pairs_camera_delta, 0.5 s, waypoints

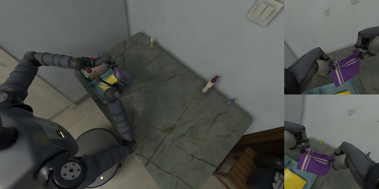R -97 -114 794, 0 -13 99, 60 -79 -10, 0, tips 15 37 125, 17 52 126, 6 45 62, -10 43 56, -22 42 51. L -174 -178 828, 57 34 75, -61 79 10, 0, tips 15 -38 126, 17 -54 126, 6 -45 63, -10 -43 56, -22 -42 51. Base. Camera 876, -2 -44 -90

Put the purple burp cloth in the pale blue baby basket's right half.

R: position x=-6 y=-74 z=+69 rotation rx=+1.5 ry=+4.0 rz=+5.2 thumb thumb_x=+2 thumb_y=+21 thumb_z=-8 index index_x=+4 index_y=-20 index_z=-9 middle middle_x=+0 middle_y=+0 middle_z=+0 ring ring_x=-1 ring_y=+0 ring_z=+0 little little_x=+0 little_y=+0 little_z=+0 | L: position x=+1 y=-82 z=+72 rotation rx=+1.2 ry=+3.9 rz=+5.2 thumb thumb_x=+2 thumb_y=-23 thumb_z=-9 index index_x=+4 index_y=+21 index_z=-9 middle middle_x=+0 middle_y=+0 middle_z=+0 ring ring_x=+0 ring_y=+1 ring_z=+0 little little_x=+0 little_y=+0 little_z=+0 | base forward=+0 left=+0 turn_left=+0.0
